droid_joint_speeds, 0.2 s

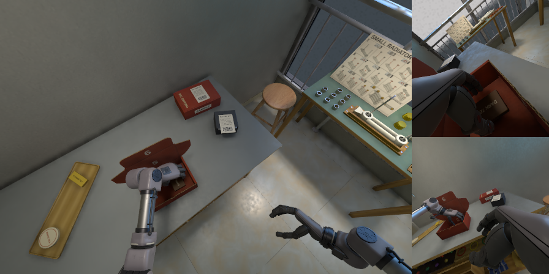R joints -45 63 116 141 -29 -39, 234 -253 192, -15 85 -50, 99 17 0, 45, tips 15 17 124, 23 77 125, 5 76 125, -13 77 121, -35 78 110. L joints 1 -5 93 28 -75 -63, 427 148 53, 0 0 -100, -51 86 0, 66, tips 15 -6 124, 24 -88 125, 5 -88 126, -14 -87 121, -37 -88 110. Torso joints 592. Base. Head 0 63. Camera 223 0 905, 45 0 -89, 0 -100 0

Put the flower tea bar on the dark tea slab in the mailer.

[-0.01, 0.00, 0.00, 0.01, 0.00, -0.01, 0.53, 0.000, 0.000, 0.000, 0.000, 0.000, 0.000, 0.000, 0.000, 0.000, 0.000, 0.000, 0.000, 0.000, 0.000, 0.000, -0.07, 0.00, 0.71, -0.05, -0.57, 0.29, 0.30, 0.000, 0.000, 0.000, 0.000, 0.000, 0.000, 0.000, 0.000, 0.000, 0.000, 0.000, 0.000, 0.000, 0.000, 0.000, 0.000, 0.000, 0.000, 0.00, 0.00, 0.00]
